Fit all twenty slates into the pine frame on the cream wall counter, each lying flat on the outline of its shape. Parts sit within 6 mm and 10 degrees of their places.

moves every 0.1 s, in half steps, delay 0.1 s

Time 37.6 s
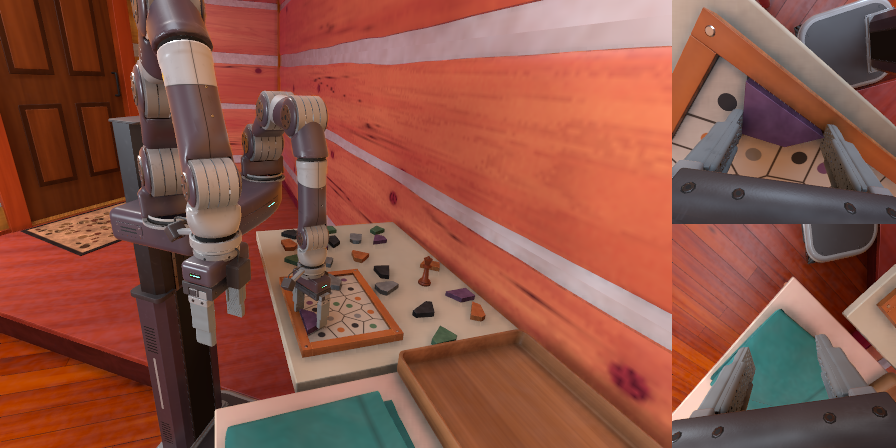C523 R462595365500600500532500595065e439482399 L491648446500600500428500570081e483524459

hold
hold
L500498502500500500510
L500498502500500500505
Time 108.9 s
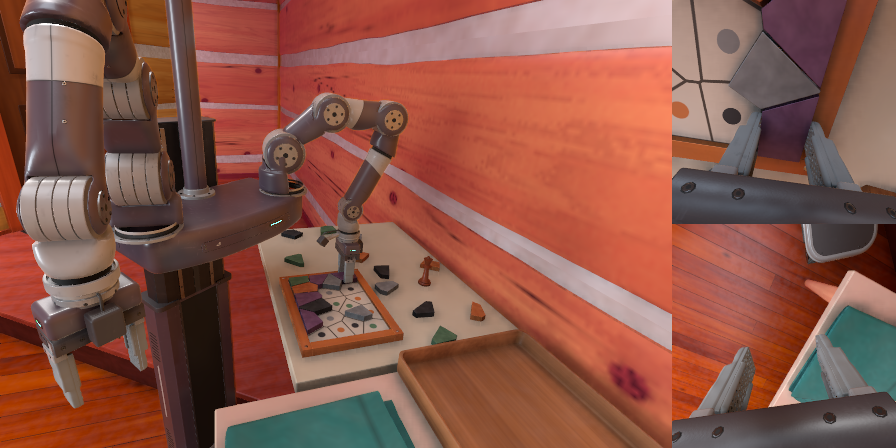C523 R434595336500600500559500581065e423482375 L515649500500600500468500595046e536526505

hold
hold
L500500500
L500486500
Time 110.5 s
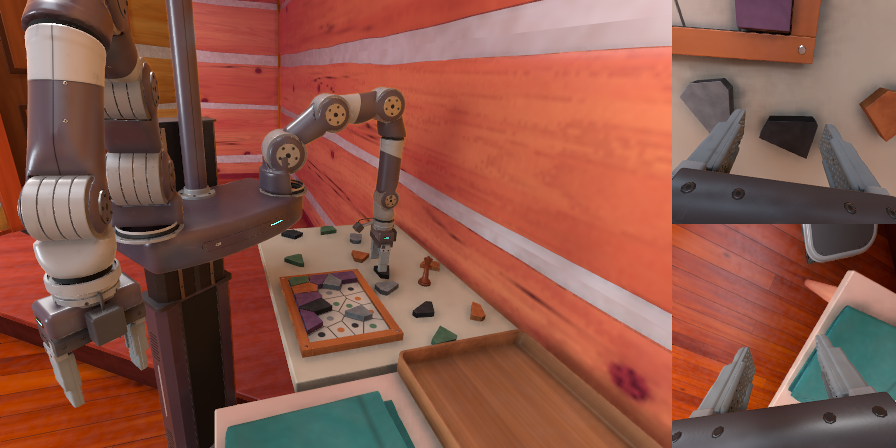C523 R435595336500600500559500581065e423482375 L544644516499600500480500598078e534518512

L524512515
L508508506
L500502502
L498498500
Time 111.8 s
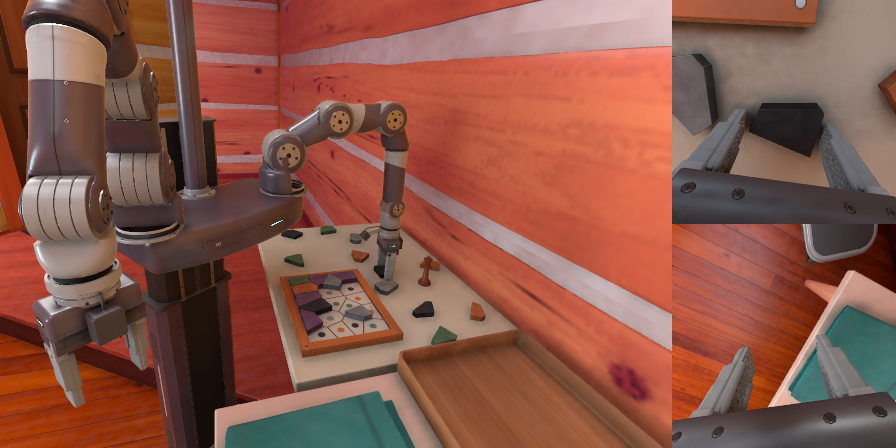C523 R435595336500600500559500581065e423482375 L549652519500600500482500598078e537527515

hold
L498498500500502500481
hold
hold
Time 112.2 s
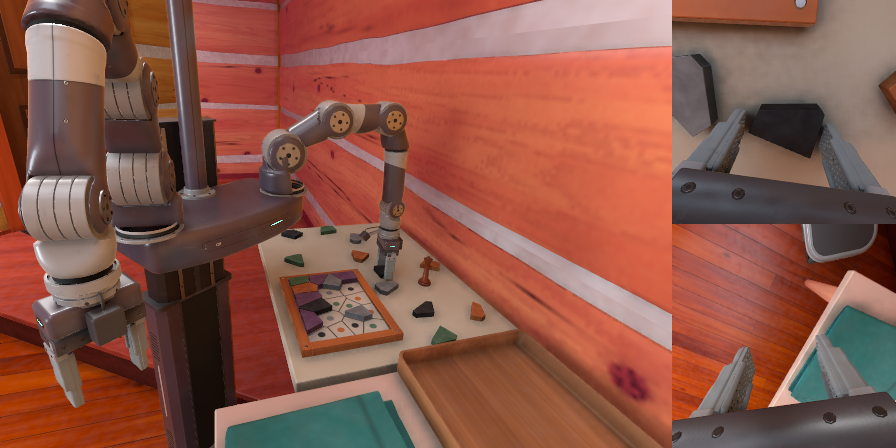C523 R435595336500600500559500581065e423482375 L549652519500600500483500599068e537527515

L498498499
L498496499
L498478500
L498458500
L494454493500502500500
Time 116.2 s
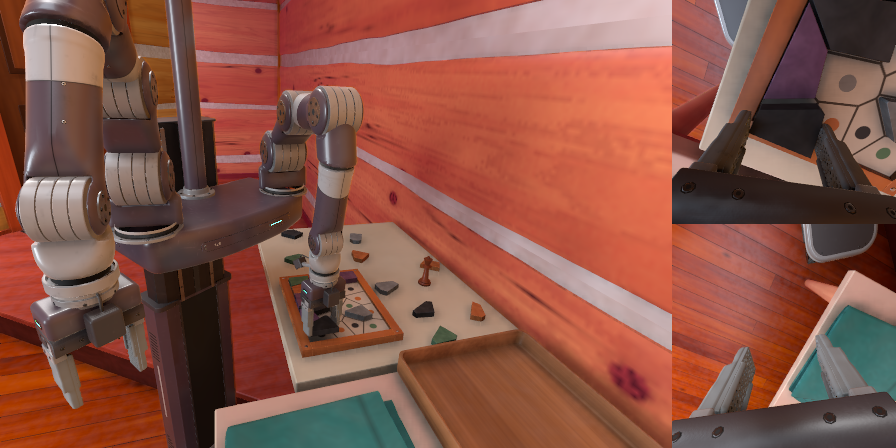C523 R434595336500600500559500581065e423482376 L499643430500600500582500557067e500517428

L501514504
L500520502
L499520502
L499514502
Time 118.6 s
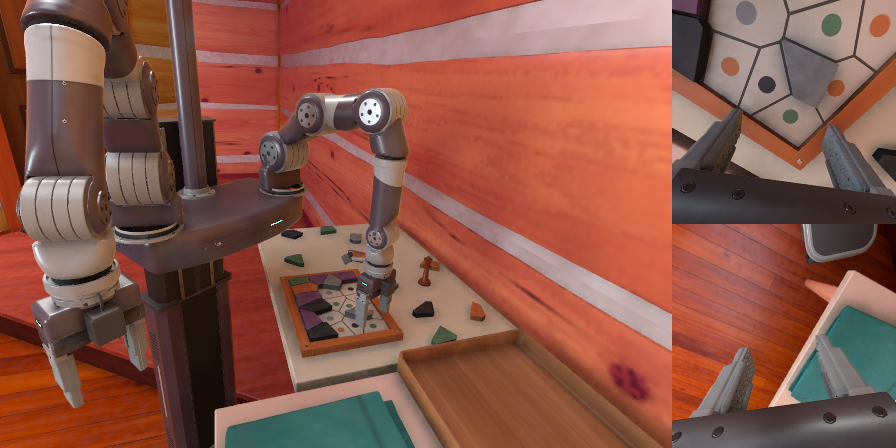C523 R435595336500600500559500581065e422482376 L534643443500600500567500574084e524517447

L596498540500480500500
L598498540500480498500
L598500540501480498500
L596500538502482500500
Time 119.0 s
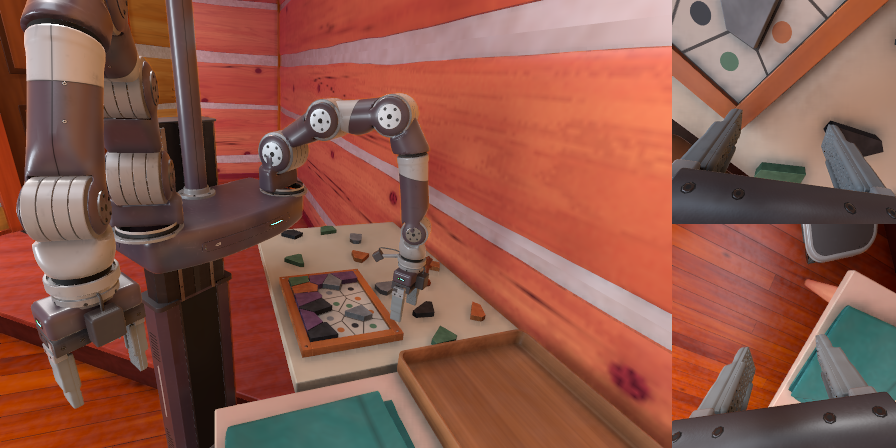C523 R435595336500600500559500581065e422482376 L555643451500600499555501583084e533520459

L596498538501482498500
L598498538501480498500
L598498538500480498500
L595498536500480498500
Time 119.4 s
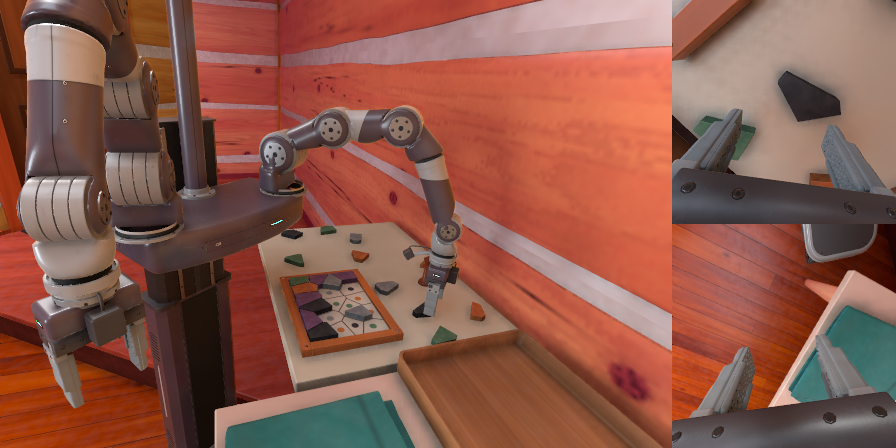C523 R435595336500600500559500581065e422482376 L577643460500600500542500591084e540526468

L595500536501480498500
L591504533501482498500
L579510530500486498500
L559514523500488498500
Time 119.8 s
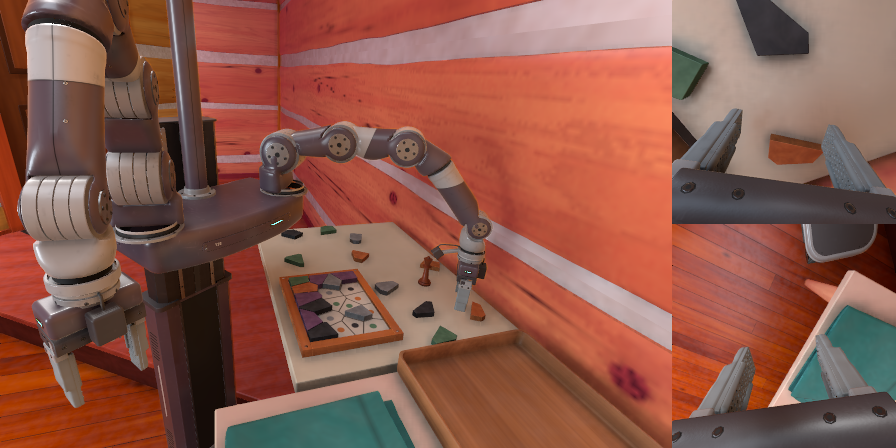C523 R435595336500600500559500581065e422482376 L600644468500600500529500596084e546544476

L536516514500492498500
L518512506500496498500
L507504502
hold
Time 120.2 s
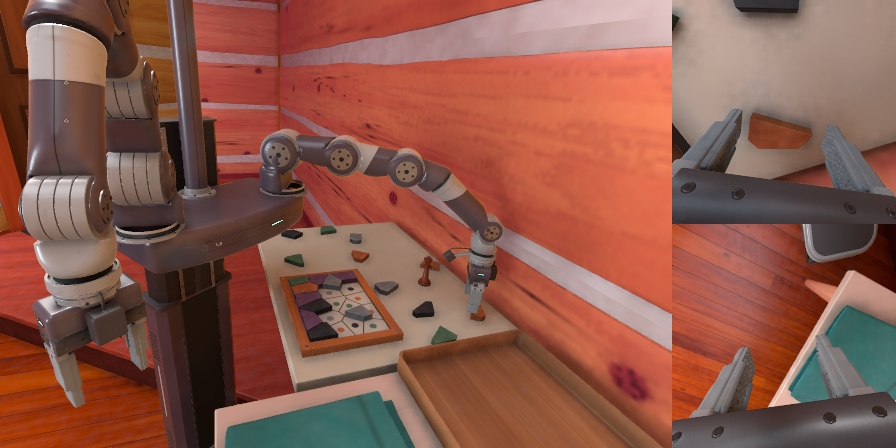C523 R435595336500600500559500581065e422482376 L605647470500600500525500597084e547553478

hold
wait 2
L498498499
L495498497
hold
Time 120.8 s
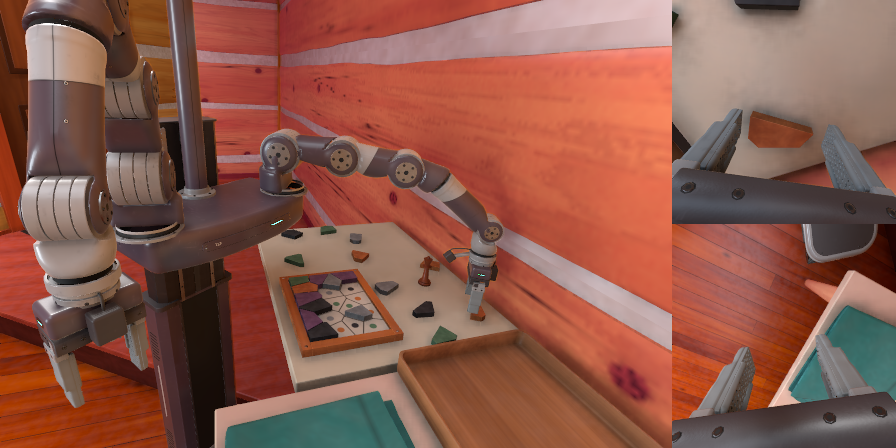C523 R435595336500600500559500581065e422482376 L605647470500600500525500597084e547554478

hold
hold
L499508502
L499520502
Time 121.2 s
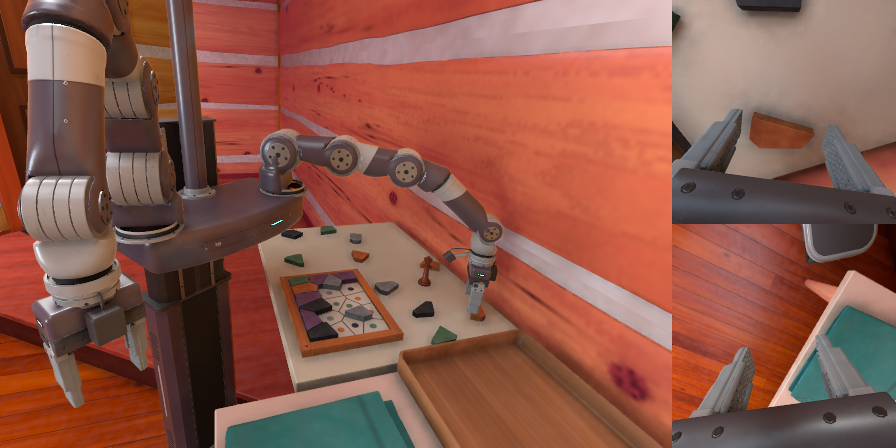C523 R435595336500600500559500581065e422482376 L605647470500600500525500597084e547554478

L498522500
L498520500
L498512500
L498502500502500500481
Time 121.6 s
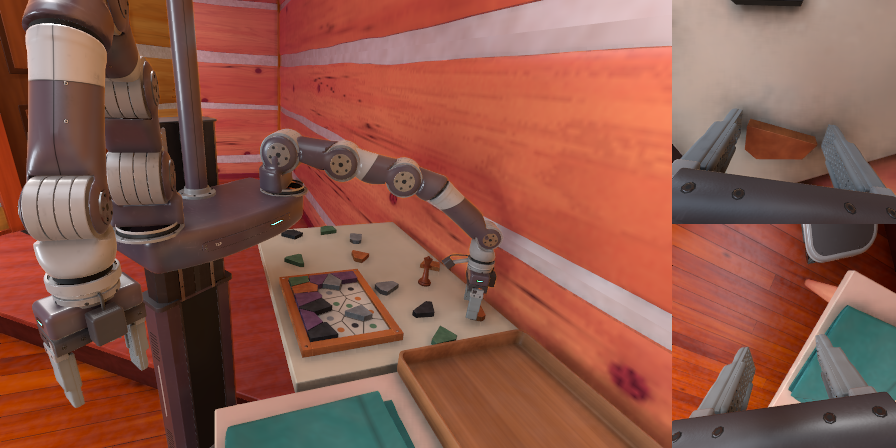C523 R435595336500600500559500581065e422482376 L605652470500600500525500597084e546559478

hold
L496498501
hold
L498496500
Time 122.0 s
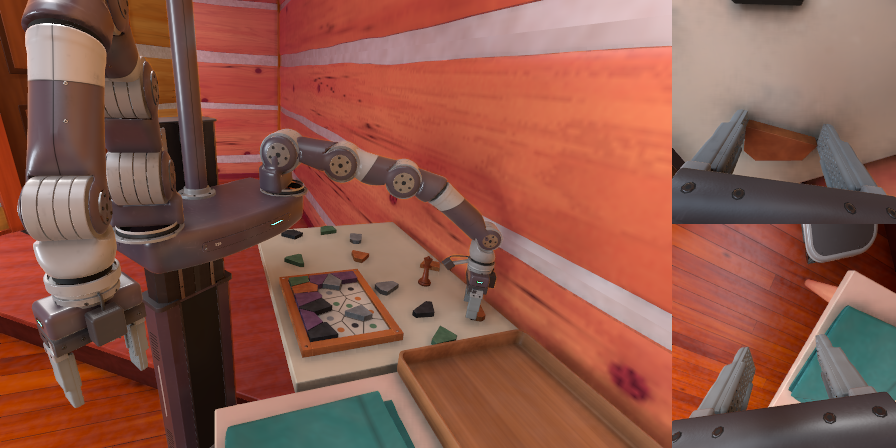C523 R435595336500600500559500581065e422482376 L605652470500600500525500597074e546560478

L498478500
L496458501
L492452500500506500500
L483458498500516500500
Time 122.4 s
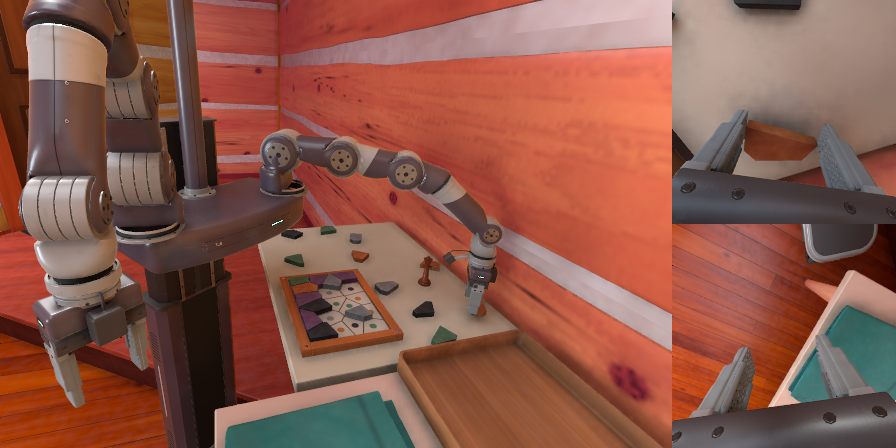C523 R435595336500600500559500581065e422482376 L605647470500600500525499597074e547554478

L468468497498530500500
L455476494498544500500
L440486492500560502500
L430494490500572502500
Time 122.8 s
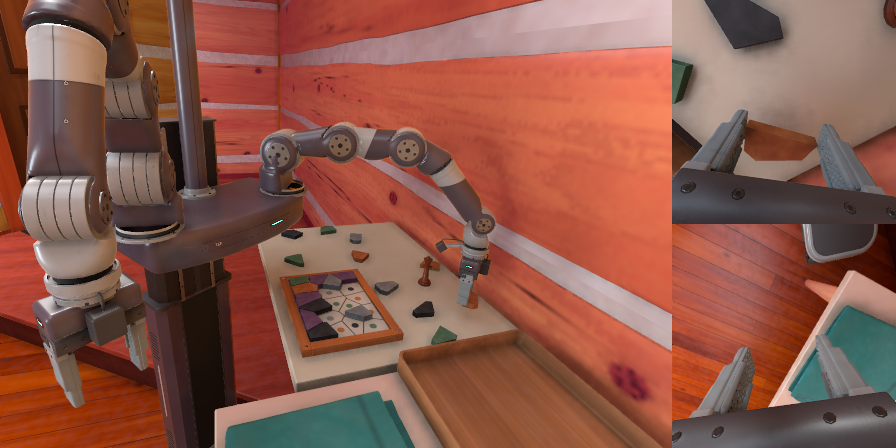C523 R435595336500600500559500581065e422482376 L598641469501600500551500586074e546540477

L426498491500576500500
L426498491500576500500
L426496491500574502500
L426498491500576502500
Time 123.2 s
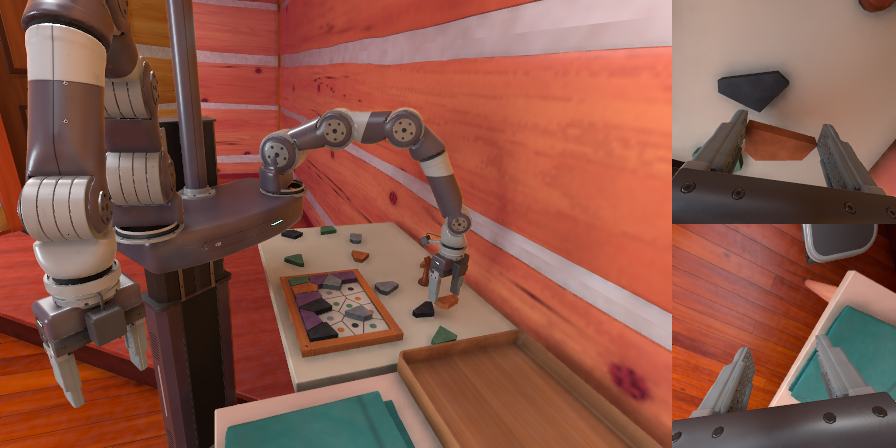C523 R435595336500600500559500581065e422482376 L579641466501600500593499537074e541526474

L426498491500576502500
L426498491500576502500
L426498491500576500500
L426498491500576500500
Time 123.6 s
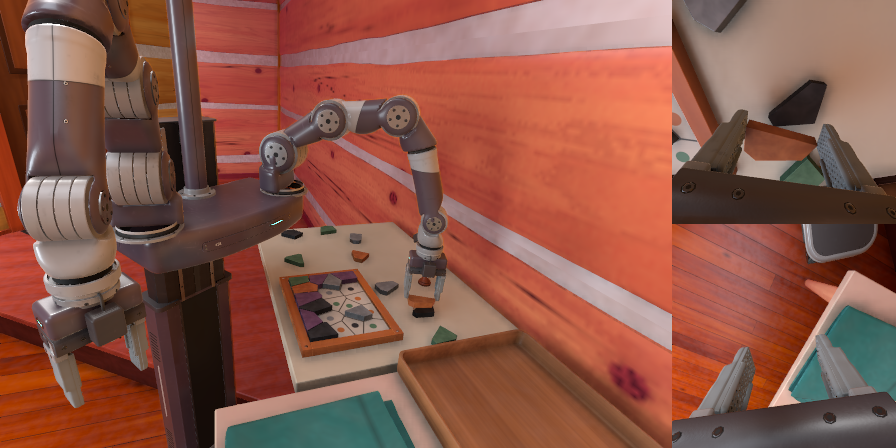C523 R435595336500600500559500581065e422482376 L563641464501600500598499479074e537519471

L426498491500576502500
L428498491500574502500
L432498492500570502500
L439500494498564500500
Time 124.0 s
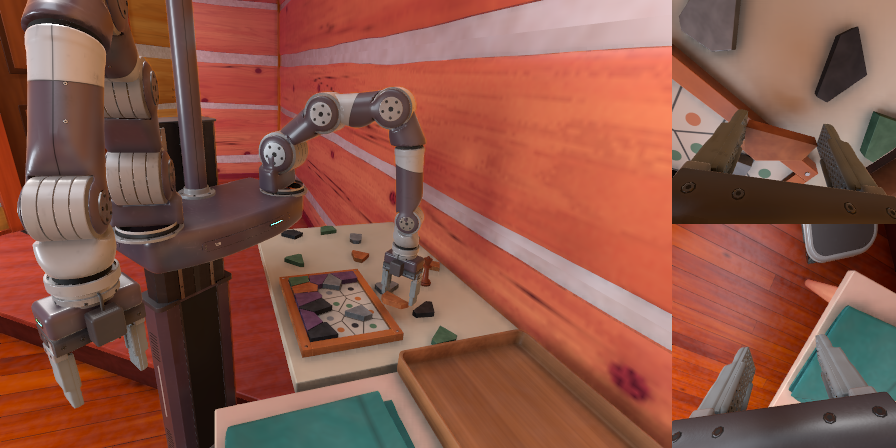C523 R435595336500600500559500581065e423482376 L549641462501600501575500434074e534516468

L450504496498552500500
L462510497500538502500
Re500500498 L475512498500522502500e486512495
Re499500496 L485508499500512500500e485510499
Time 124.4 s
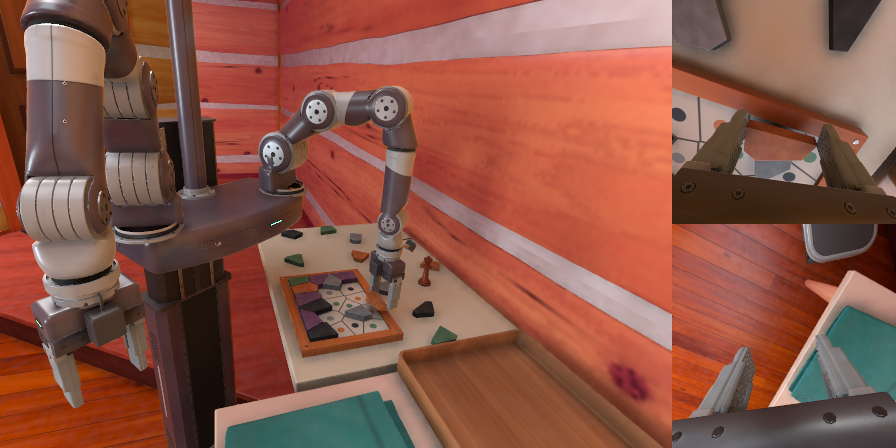C523 R435595336500600500559500581065e423482376 L539642461500600500546500411074e531516465

L492502502
hold
hold
hold
hold
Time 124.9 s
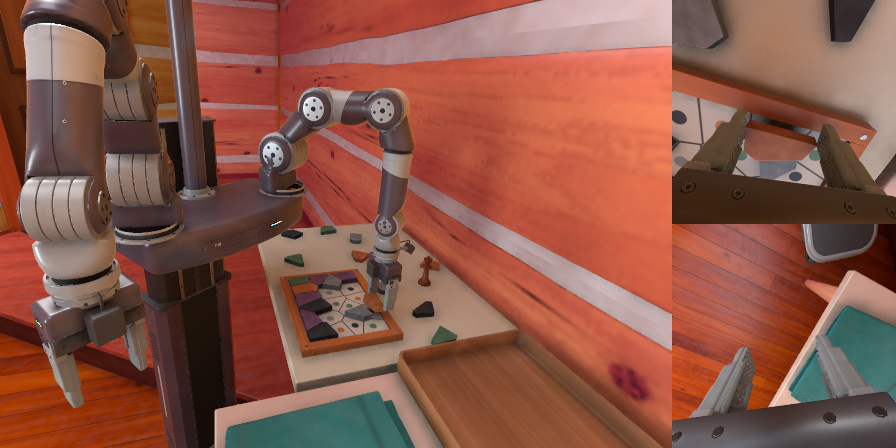C523 R435595336500600500559500581065e423482375 L538643461500600500543500410074e530517464

hold
L499500502
hold
L499498502
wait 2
L496500501500502500500
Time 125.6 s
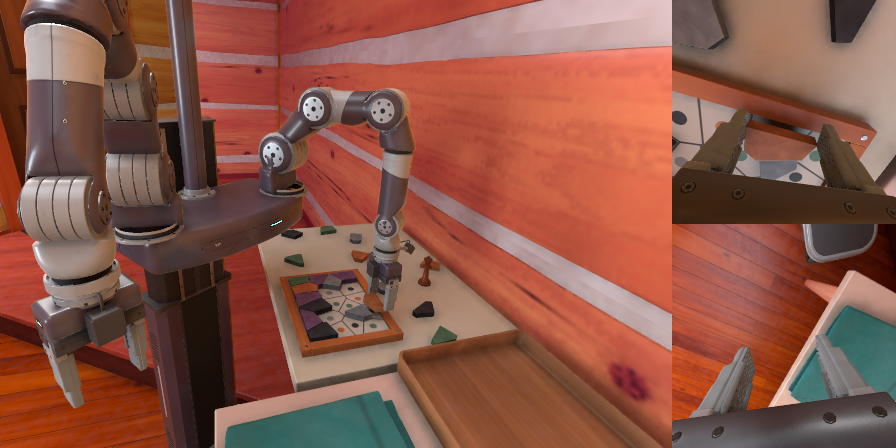C523 R435595336500600500559500581065e423482375 L538643461500600500543500410074e530517465

L494500499
L496500499
L498502500
L499512502
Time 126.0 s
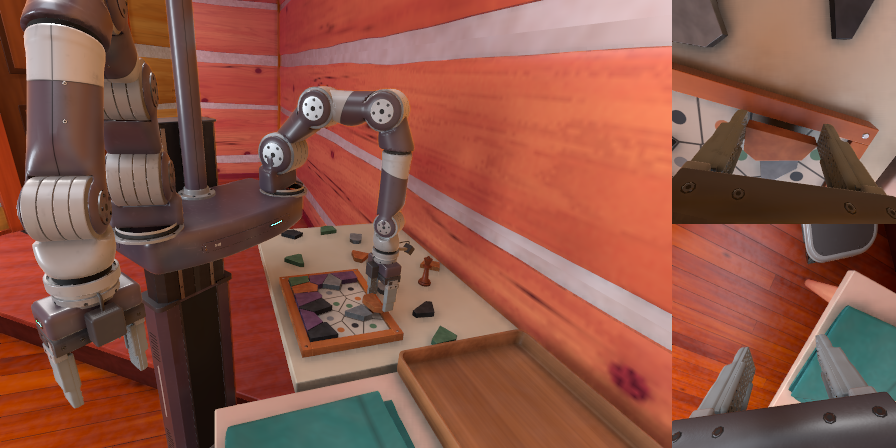C523 R435595336500600500559500581065e423482375 L538644461500600500543500410074e529518464

Re500500498 L499522502e496524501
L498520500e496522501
Re500500498 L498514500e496516501
hold
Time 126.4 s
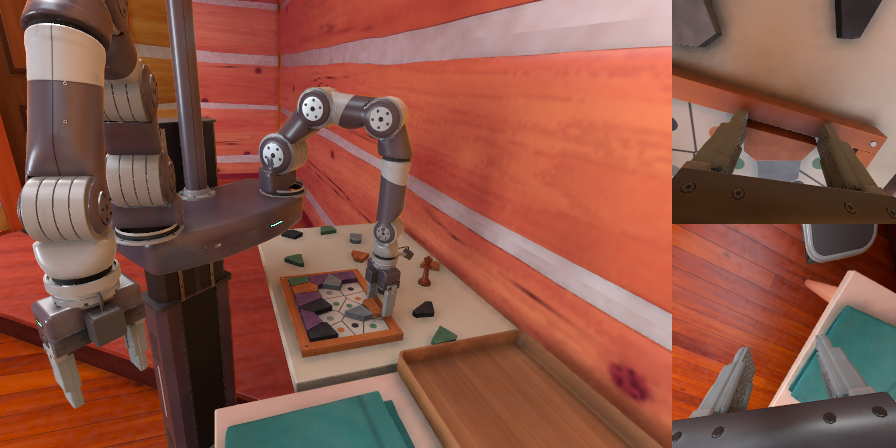C523 R435595336500600500559500581065e423482375 L538648461500600500543500410074e529522464

hold
hold
L500500502500500500510
L500500502500500500505
hold
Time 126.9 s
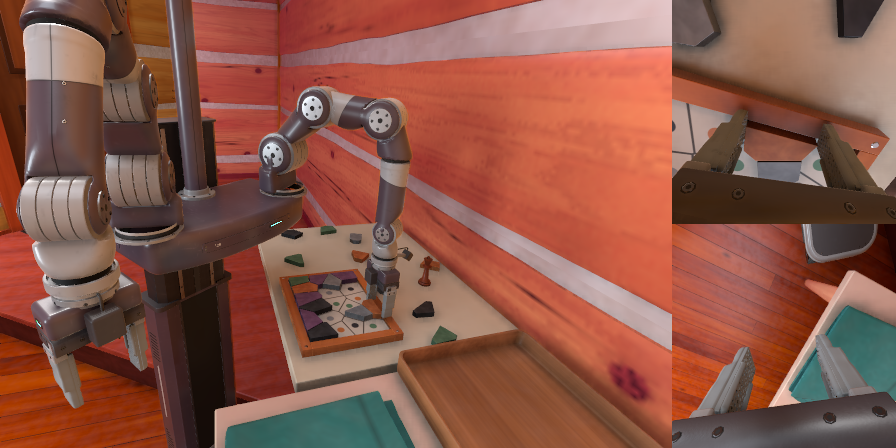C523 R435595336500600500559500581065e423482375 L538649461500600500543500410084e529523464

hold
L498496500
L498480500
L499466502
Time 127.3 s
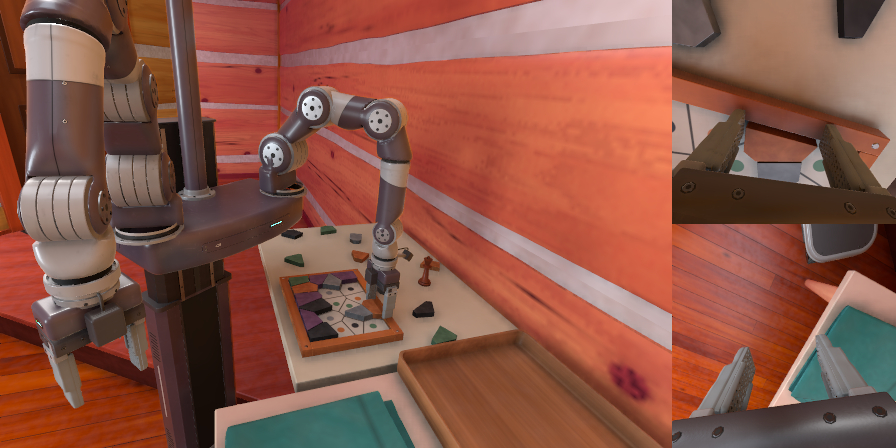C523 R435595336500600500559500581065e423482375 L538648461500600500543500410079e528521465

L498472511500496500500
L499484521500492500494
L495494540500484500500
L494498559500474500500
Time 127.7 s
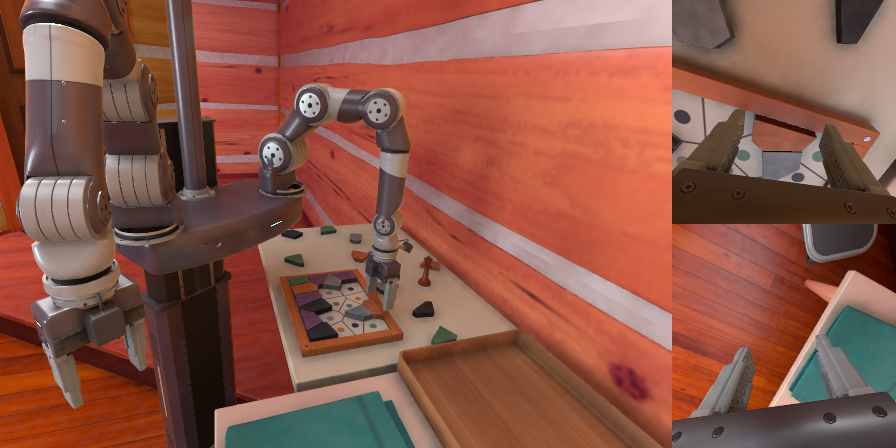C523 R434595336500600500559500581065e423482375 L538643463501600500545500411072e528517467

L495498580500466500500
Re500500498 L492498595500460500500e487500581
L491498599500458500500e484502586
L493498598500458500500e488500585
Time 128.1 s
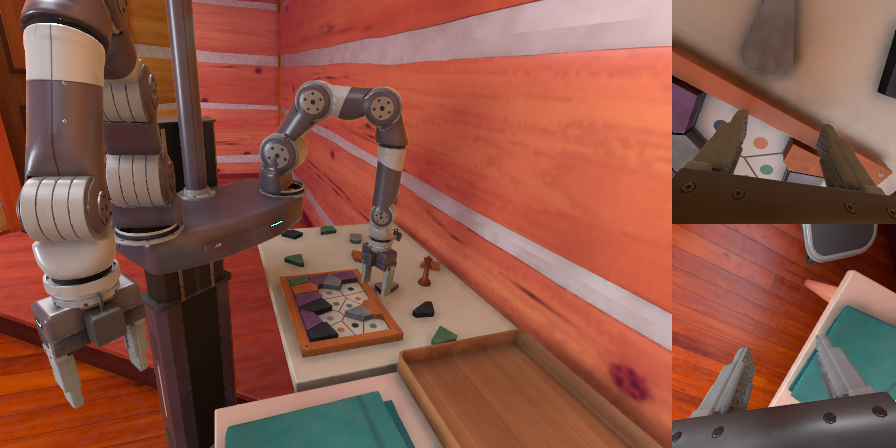C523 R435595336500600500559500581065e423482375 L536643480501600500566499425073e528517481

Re500500498 L493498598500456502500e477502584
L494496600500456502500e471502581
Re500500498 L494496600500456500500e461502577
L496496600500456498500e463504575
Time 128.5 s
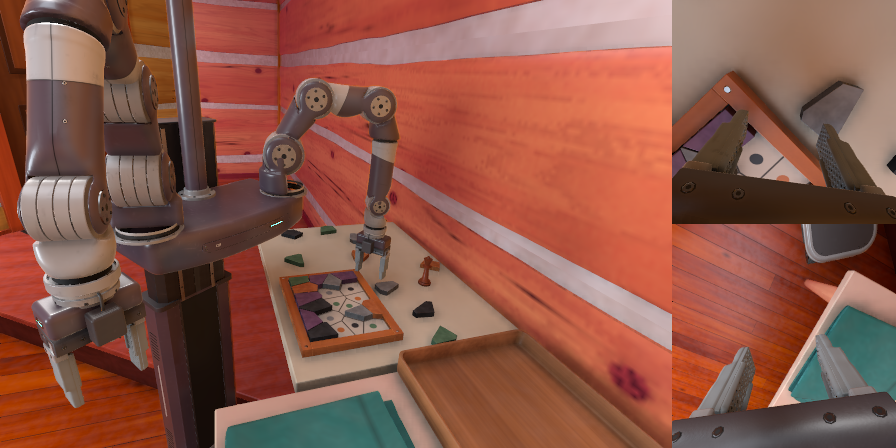C523 R435595336500600500559500581065e423482375 L534643501500600500587500450073e526517500

L494496600500458500500e471504573
Re500502500 L490498601500458500500e476506570
L490500601502456500500
L491500599502456500500
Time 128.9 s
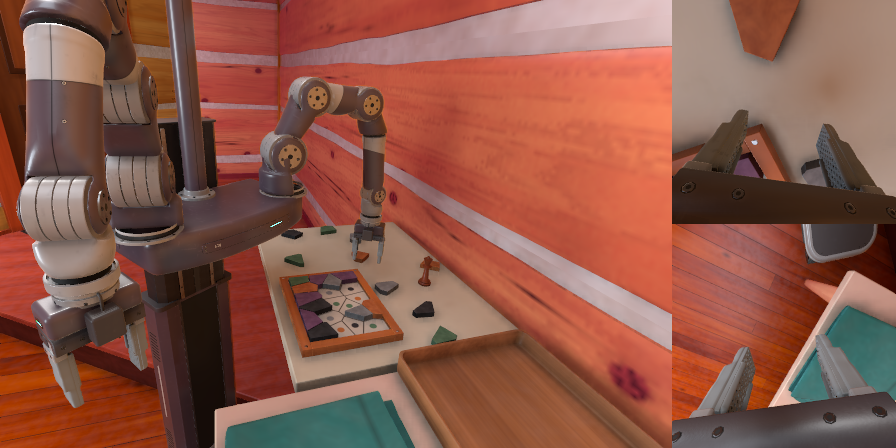C523 R435595336500600500559500581065e423482375 L533643523500600499598500481073e519518516

L490508587502462501500
L493514572502470501500
L494516551502478500500
L497512532502486500500
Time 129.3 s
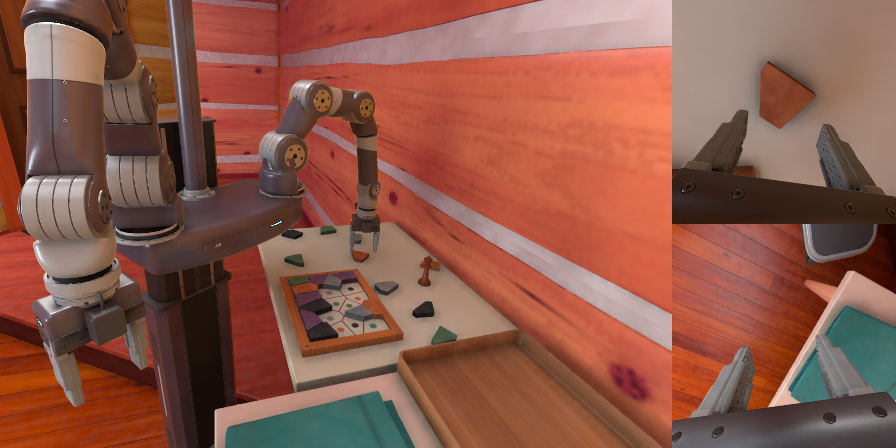C523 R435595337500600500559500581065e423482375 L531645543500600499599500512073e514523530

L498506515
L499502504
hold
hold
